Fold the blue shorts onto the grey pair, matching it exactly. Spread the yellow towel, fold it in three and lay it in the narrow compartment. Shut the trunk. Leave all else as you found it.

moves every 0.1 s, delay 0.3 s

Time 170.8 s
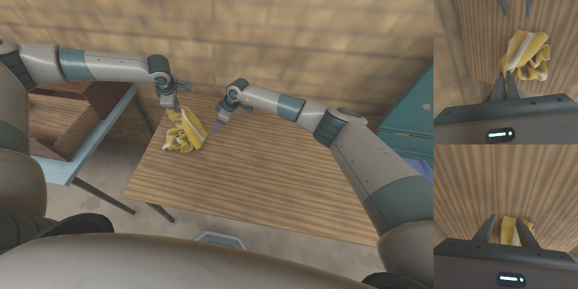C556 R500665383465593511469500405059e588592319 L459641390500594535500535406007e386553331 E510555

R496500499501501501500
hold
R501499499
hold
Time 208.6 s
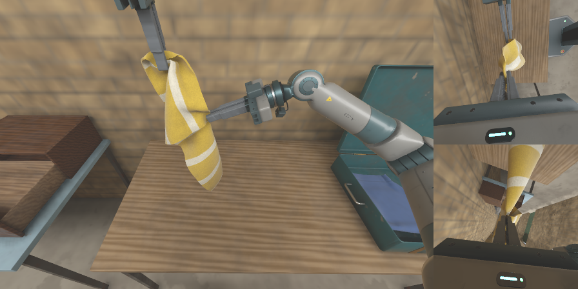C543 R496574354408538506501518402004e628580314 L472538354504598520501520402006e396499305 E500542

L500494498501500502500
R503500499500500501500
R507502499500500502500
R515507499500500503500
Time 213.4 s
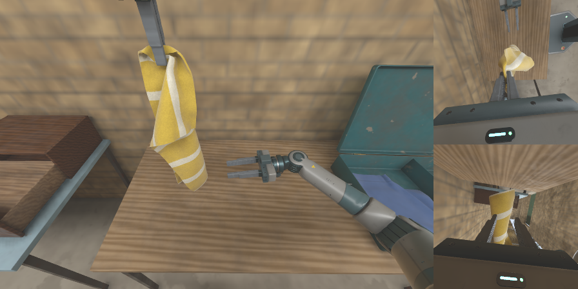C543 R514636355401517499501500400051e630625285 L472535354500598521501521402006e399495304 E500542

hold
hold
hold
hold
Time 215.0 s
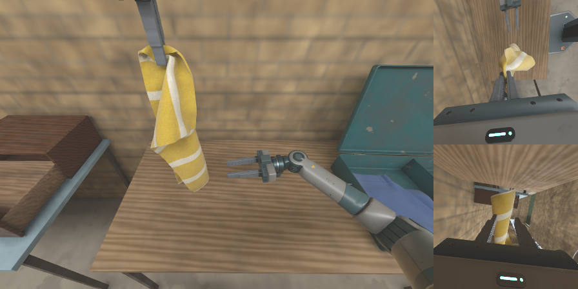C543 R514636355401517499501500400051e630625285 L472535354500598521501521402006e399495304 E500542

hold
hold
hold
hold
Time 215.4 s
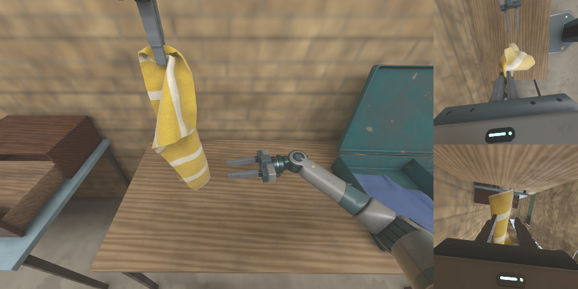C543 R514636355401517499501500400051e630625285 L472535354500598521501521402006e399495304 E500542

hold
hold
hold
hold
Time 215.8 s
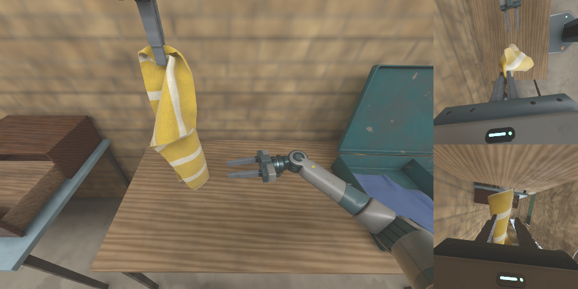C543 R514636355401517499501500400051e630625285 L472535354500598521501521402006e399495304 E500542

hold
hold
hold
hold
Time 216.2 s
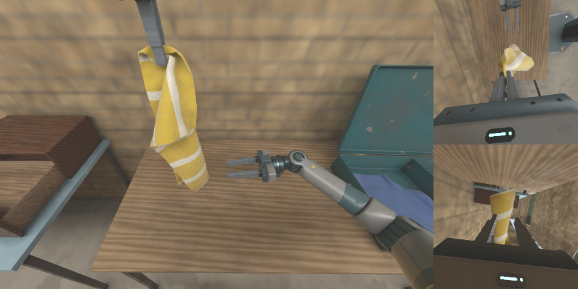C543 R514636355401517499501500400051e630625285 L472535354500598521501521402006e399495304 E500542

hold
hold
hold
hold
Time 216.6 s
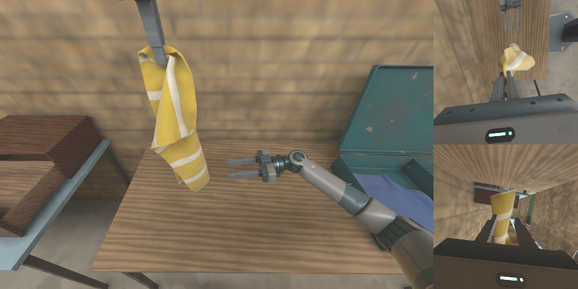C543 R514636355401517499501500400051e630625285 L472535354500598521501521402006e399495304 E500542

hold
hold
hold
hold
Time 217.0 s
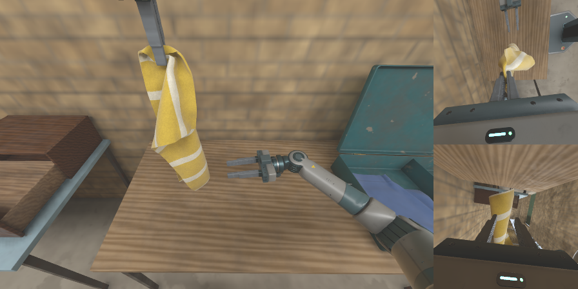C543 R514636355401517499501500400051e630625285 L472535354500598521501521402006e399495304 E500542

hold
hold
hold
hold
hold
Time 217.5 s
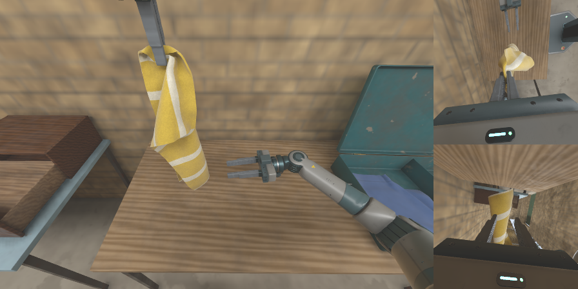C543 R514636355401517499501500400051e630625285 L472535354500598521501521402006e399495304 E500542

hold
hold
hold
hold
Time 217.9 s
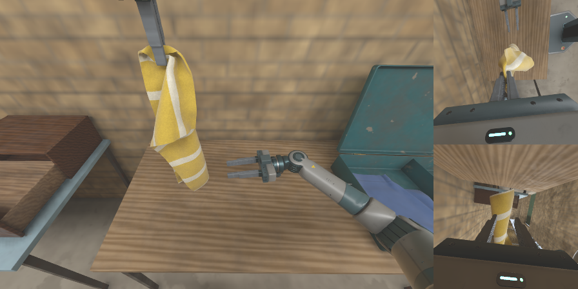C543 R514636355401517499501500400051e630625285 L472535354500598521501521402006e399495304 E500542

hold
R498502499
R496506499500499500500
R493512498500499501500
R491516497
R490519497500498502500
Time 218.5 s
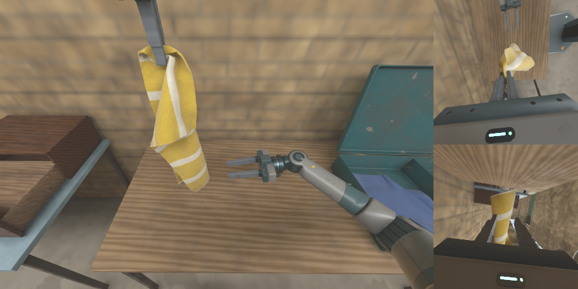C543 R514636355401517499501500400051e630625285 L472535354500598521501521402006e399495304 E500542

R489521497500498502500
R487524496500498502500
R486527496500498502500
R485527496500498502500
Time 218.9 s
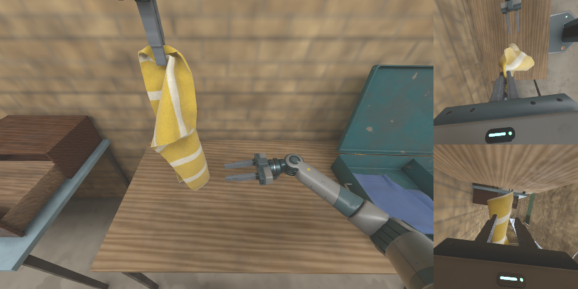C543 R512641354401516498502500400051e627628285 L472535354500598521501521402006e399495304 E500542

R486527496500498502500
R486527496499498502500
R487526496499498502500
R489523497500498502500
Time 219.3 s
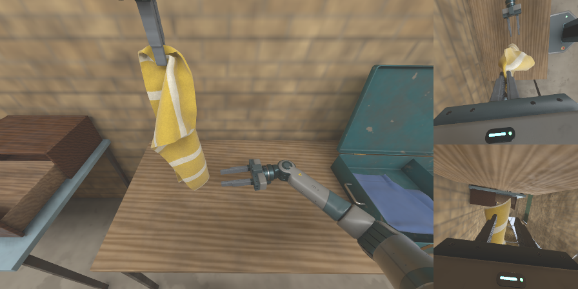C543 R507651353401513495505500400051e618635285 L472535354500598521501521402006e399495304 E500542

R490520497
R492516497500499501500
R493512497500499501500
R496507498
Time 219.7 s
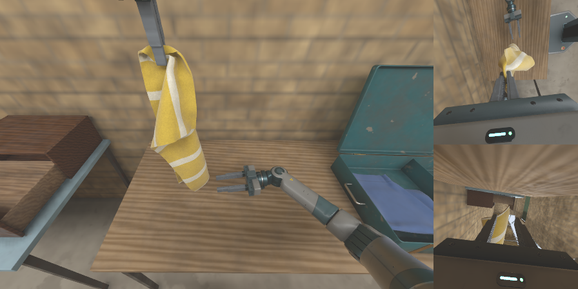C543 R503659353401510493507500400051e613638285 L472535354500598521501521402006e399495304 E500542

hold
hold
hold
R499500500500499500503
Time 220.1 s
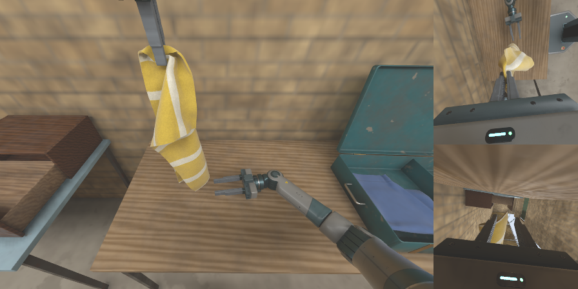C543 R501664352401508491509500400051e609641285 L472535354500598521501521402006e399495304 E500542

R498501501500497500500
R497502503500496500494
R496502503500495500493
R494502503500494501500
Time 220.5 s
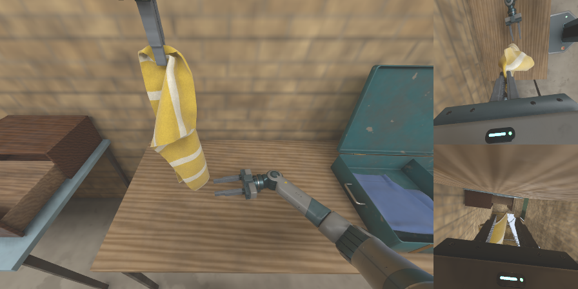C543 R501664352401508490510500400054e608641286 L472535354500598521501521402006e399495304 E500542

R492502502500493501500
R490503501500492501500
R488502500500491501496
R486501499500491501500
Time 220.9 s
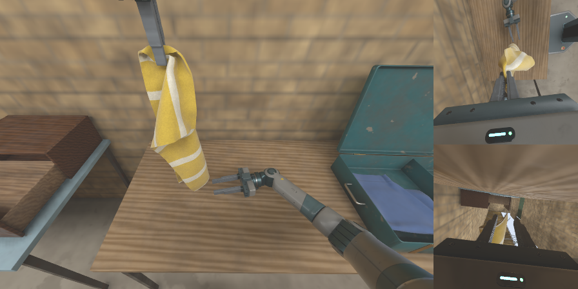C543 R499665353401508485515500401047e605640289 L472535354500598521501521402006e399495304 E500542

R485500497500491501500
R482500495
R480499494
R477498492
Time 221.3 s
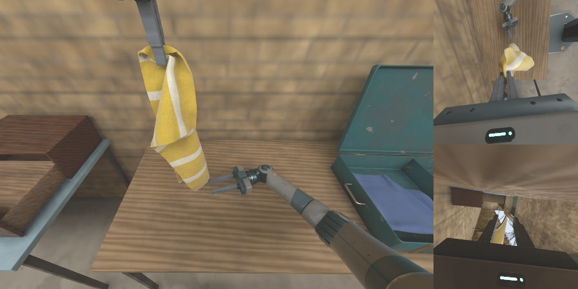C543 R495666354404506474526500404043e595638297 L472535354500598521501521402006e399495304 E500542

R475498491500500500503
R475498491
R477497492500500500492
R481495493
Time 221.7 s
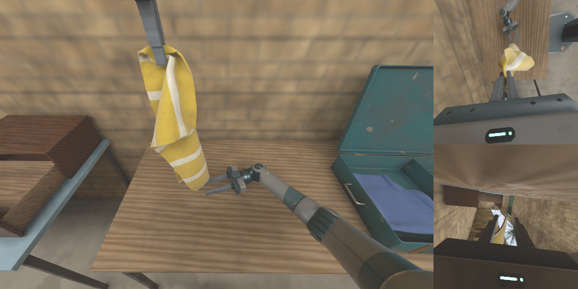C543 R489666352404506471529500404043e591638299 L472535354500598521501521402006e399495304 E500542

R485493494
R488492495
R490491496
R494493497
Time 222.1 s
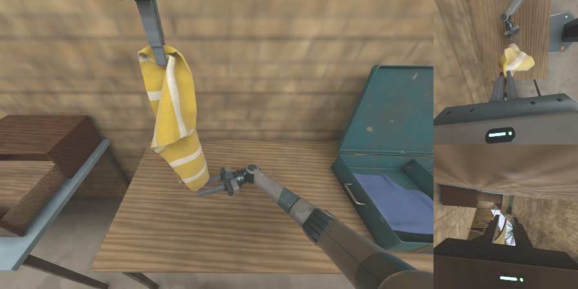C543 R481666349404506471529500404038e588640298 L472535354500598521501521402006e400495304 E500542

R497495498500500500503
hold
R500499499500500500487
hold
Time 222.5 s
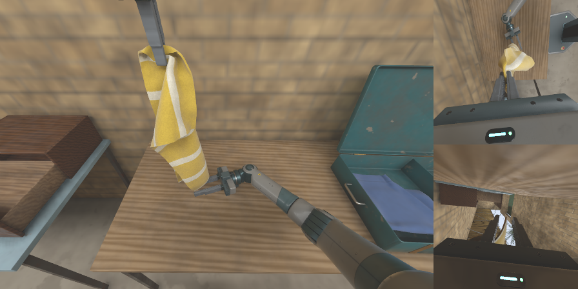C543 R478663348404506471529500404040e587640298 L472535354500598521501521402006e399495304 E500542

hold
hold
R501499499500500500491
hold
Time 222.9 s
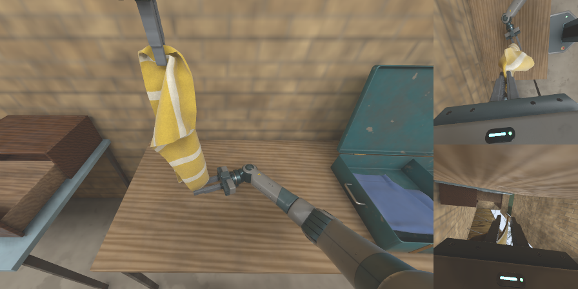C543 R478663348404506471529500404028e587640298 L472535354500598521501521402006e399495304 E500542

R501499499500500500491
hold
hold
hold
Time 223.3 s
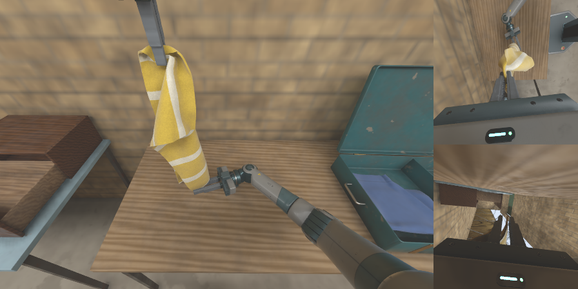C543 R478663348404506471529500404009e587640298 L472535354500598521501521402006e399495304 E500542

R500498499500500500495
hold
hold
hold
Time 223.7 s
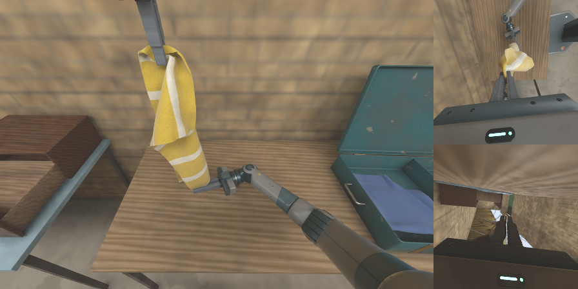C543 R478663348404506471529500404003e587640298 L472535354500598521501521402006e399495304 E500542

hold
R500499499501500500490
hold
hold
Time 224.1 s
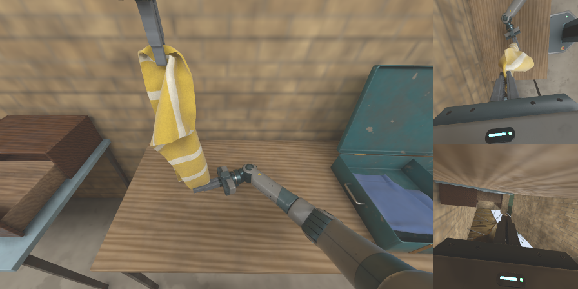C543 R478663349404506471529499404003e587640298 L472535354500598521501521402006e399495304 E500542

hold
hold
hold
hold
